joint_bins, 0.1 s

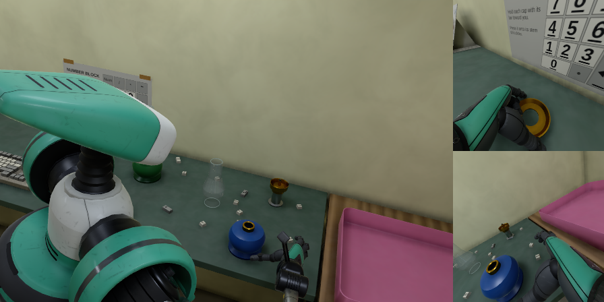R joints 39 49 -51 107 -119 24 -116, 527 -36 93, 1 86 -50, 100 -2 -1, 96, tips 15 -36 106, 21 130 107, 4 130 108, -13 131 105, -30 123 86. L joints 17 20 73 84 7 -57 35, 293 784 14, 57 10 -82, 17 -99 -1, 72, tips 15 12 123, 16 -105 124, 6 -43 75, -10 -41 66, -21 -39 60. Torso joints 245. Base. Camera -111 -606 868, 52 70 -49, 83 -55 11

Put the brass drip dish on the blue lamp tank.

128 128 128 128 128 128 128 255 128 128 128 128 128 128 128 128 128 128 128 128 128 128 128 128 128 128 128 128 128 128 179 128 126 129 127 134 129 128 128 128 128 128 128 128 128 128 128 128 128 128
